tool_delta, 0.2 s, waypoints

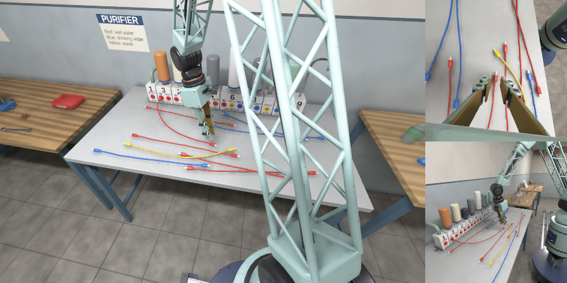R -13 570 633, 23 97 -11, -42 0 -91, 27. Base. Head -24 45. Camera 651, 0 70 71, 100 0 0

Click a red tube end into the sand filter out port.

R495500519 B500500500
